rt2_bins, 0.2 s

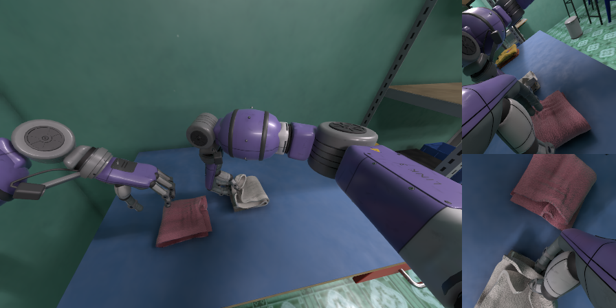R 524 -135 820, -9 -73 -67, 11 67 -74, 3, tips 15 39 123, 20 56 125, 4 57 125, -13 52 122. L 488 88 877, -1 -10 -99, 11 99 -11, 54, tips 15 -12 124, 22 -81 125, 4 -81 125, -13 -82 122. Base. Head -17 36. Camera 202 -26 1201, 78 -24 -58, -30 -95 0

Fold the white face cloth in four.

0 128 129 128 132 128 128 255 128 128 128 128 128 128 128 128 128 128 128 128 128 128 128 128 128 128 112 128 128 128 128 128 128 128 128 128 128 128 128 128 128 128 128 128
